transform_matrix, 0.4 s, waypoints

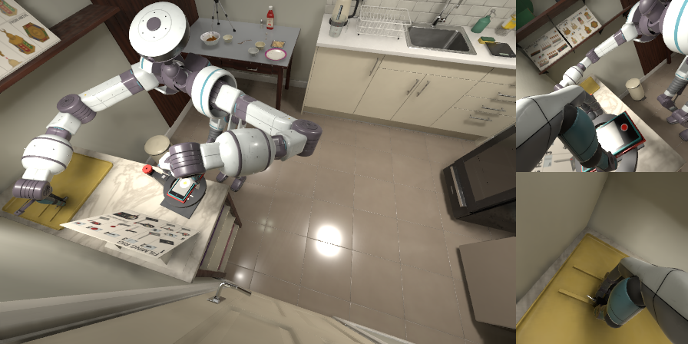R 922 -272 918, 2 0 -100, 16 -99 0, 12, tips 22 42 153, 33 74 154, 10 74 154. L 492 376 1207, 0 -6 -100, -14 99 -6, 89, tips 22 -3 154, 29 -113 155, 6 -113 155. Base. Camera 609 817 1826, -40 -30 -87, -56 83 -3
right matrix: 0.987 0.161 0.016 0.922 0.161 -0.987 0.004 -0.272 0.017 -0.001 -1.000 0.918; gripper: 0.012; thumb: 0.022 0.042 0.153; index: 0.033 0.074 0.154; middle: 0.010 0.074 0.154
left matrix: -0.990 -0.142 0.004 0.492 -0.142 0.988 -0.059 0.376 0.004 -0.058 -0.998 1.207; gripper: 0.089; thumb: 0.022 -0.003 0.154; index: 0.029 -0.113 0.155; middle: 0.006 -0.113 0.155
base: 0.000 0.000 0.000

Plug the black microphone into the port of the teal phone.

right matrix: 0.999 -0.042 0.007 0.881 -0.042 -0.999 0.002 -0.259 0.007 -0.002 -1.000 0.908; gripper: 0.000; thumb: 0.025 0.073 0.140; index: 0.031 0.060 0.149; middle: 0.008 0.059 0.147
left matrix: -0.990 -0.143 0.006 0.492 -0.144 0.988 -0.057 0.376 0.002 -0.057 -0.998 1.207
